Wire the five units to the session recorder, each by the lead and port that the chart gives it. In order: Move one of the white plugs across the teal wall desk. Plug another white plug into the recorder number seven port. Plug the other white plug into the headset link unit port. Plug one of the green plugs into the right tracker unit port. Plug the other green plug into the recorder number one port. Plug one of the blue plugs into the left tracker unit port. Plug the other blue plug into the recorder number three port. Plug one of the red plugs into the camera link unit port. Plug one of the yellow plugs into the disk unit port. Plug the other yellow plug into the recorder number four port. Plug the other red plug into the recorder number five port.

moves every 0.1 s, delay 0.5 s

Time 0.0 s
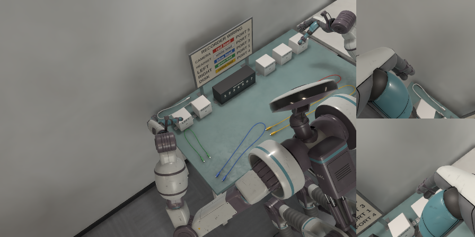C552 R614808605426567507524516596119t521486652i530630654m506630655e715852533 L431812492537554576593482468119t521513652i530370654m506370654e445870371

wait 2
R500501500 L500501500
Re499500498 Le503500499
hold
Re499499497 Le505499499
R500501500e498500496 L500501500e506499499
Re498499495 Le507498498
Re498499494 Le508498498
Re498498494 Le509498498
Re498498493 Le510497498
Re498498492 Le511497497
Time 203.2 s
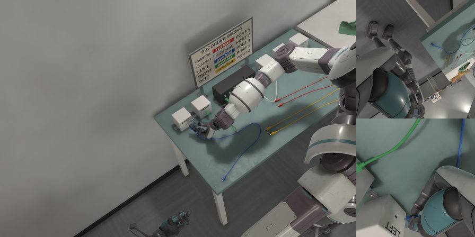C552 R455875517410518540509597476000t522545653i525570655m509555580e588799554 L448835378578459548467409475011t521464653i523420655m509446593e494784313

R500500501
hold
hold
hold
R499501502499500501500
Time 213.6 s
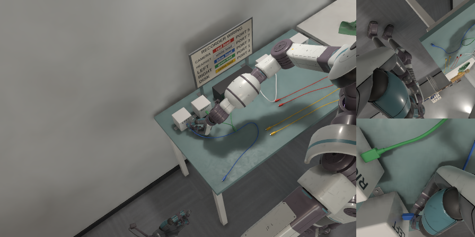C552 R450879521407524528519596480000t518548652i524570656m509556579e584793557 L448835378578459548467409475011t521464653i523420655m509446593e494784313

R500500502
R499501504
R498501505
hold
R498500505
hold
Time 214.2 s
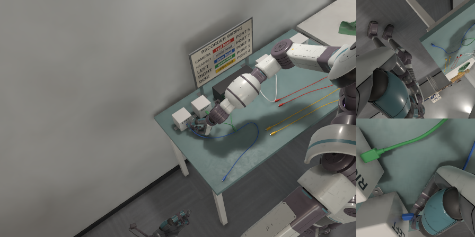C552 R450879521407524528519596480000t518548652i524570656m509556579e585794557 L448835378578459548467409475011t521464653i523420655m509446593e494784313

hold
R498500504
R499500503
R500500502
R500501501
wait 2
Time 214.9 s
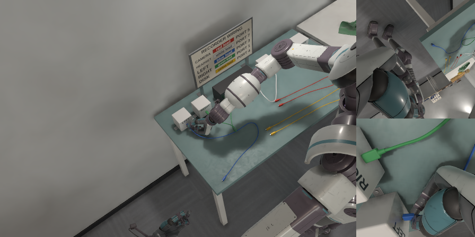C552 R450879522407524527519596480000t517549652i524570656m509556579e585793557 L448835378578459548467409475011t521464653i523420655m509446593e494784313

hold
R499499503t506512496i503483494m500500501
Rt505502499i501494497m500498504
R499499503t504492501i499505499m499500507
R500499503t504488501i499510499m500499508
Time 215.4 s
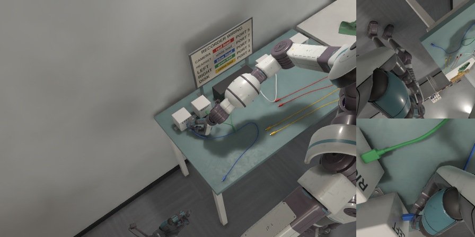C552 R450879521407524527519596480000t517549652i524570656m509556579e585794557 L448835378578459548467409475011t521464653i523420655m509446593e494784313

R502499503t503488501i499510500
R504498502t501494500i499506500m500500503
R505499501i500501500m500500503
R506499500
R510499499m500500503
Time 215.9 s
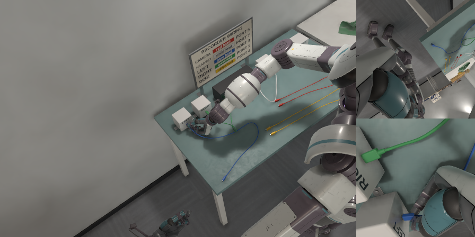C552 R450879522407524528519596480000t520544653i524573655m509555584e585793557 L448835378578459548467409475011t521464653i523420655m509446593e494784313

R514497499m499500503
R517493499
R519487498
R521482495502500498500
R521479491504499495500
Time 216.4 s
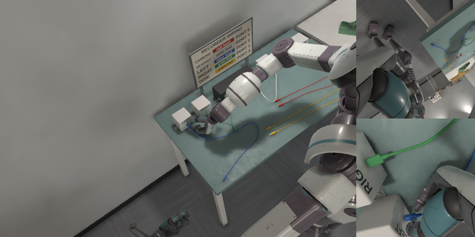C552 R452878523407524528519596480011t522536653i523581655m509554590e586793558 L448835378578459548467409475011t521464653i523420655m509446593e494784313

R521478487507499492500
R521477484509499489500e488481504
R521476482511499487500e482480501
R520475482511499487500e479482498
R520478482511499487500
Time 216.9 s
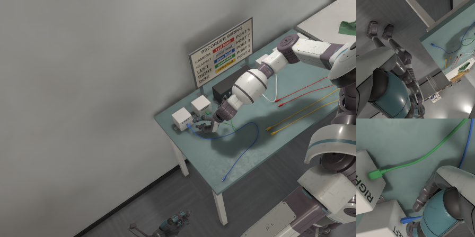C552 R462873522407525528520596481011t522535653i523580655m508554593e593790563 L448835378578459548467409475011t521464653i523420655m509446593e494784313

R519480483510499488500
R514483487508499491500
R509489492505500494500
R504495496503501496500
hold
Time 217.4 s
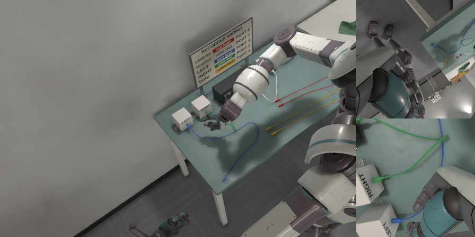C552 R474861513412537530538592497011t522535653i523580655m508554593e588781565 L448835378578459548467409475011t521464653i523420655m509446593e494784313

hold
R500501500500500500500
R500501500
R498503502499500501500
R495505504498500503500
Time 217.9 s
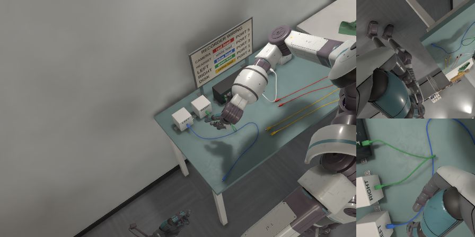C552 R481854508418546534551586508011t522535653i523580655m508554593e581777563 L448835378578459548467409475011t521464653i523420655m509446593e494784313

R491508507496501505500
R487510510494501507500
R483510513492501509500
R480511514491501511500
R480511514491501511500
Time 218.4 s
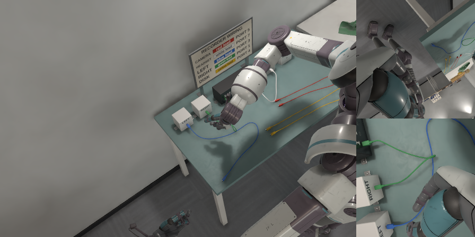C552 R481854508418546534551586508011t522535653i523580655m508554593e581777563 L448835378578459548467409475011t521464653i523420655m509446593e494784313

R482514514491501510500
R483519512492501509500
R486525510494500507500
R490526507496500505500
R492523505497500503500
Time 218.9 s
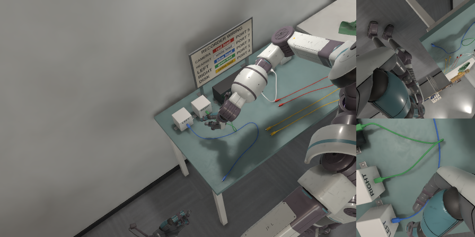C552 R473859513413538532539592497011t522535653i523580655m508554593e587781564 L448835378578459548467409475011t521464653i523420655m509446593e494784313

R495517503
R498511503499500501500
R499505501
hold
hold
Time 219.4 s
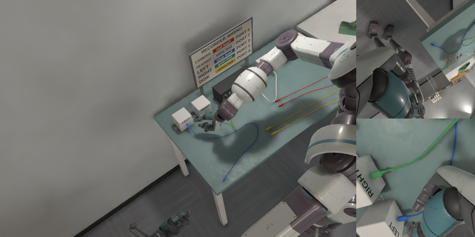C552 R464870519409529529525595484011t522535653i523580655m508554593e591788563 L448835378578459548467409476011t521464653i523420655m509446593e494784313

hold
R497502500t500502500i500498500
R494504501t500501500
R491506501t500506499i501494499m500500497
R489508500t499501500i500499500m500501500
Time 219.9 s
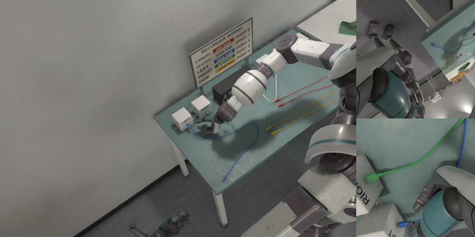C552 R463875520408528529524596483011t522535653i523580655m508554593e591790562 L448835378578459548467409475011t521464653i523420655m509446593e494784313

R488509500t500502500i500498500
R489508501t501507498i501493498m500500498
R490505500t500498500i500501500m500500501
R490503499t500502500i500497500m501500500
R490501498t499496502i499505502m500500502
R491500498t500501500i500499500m500500501
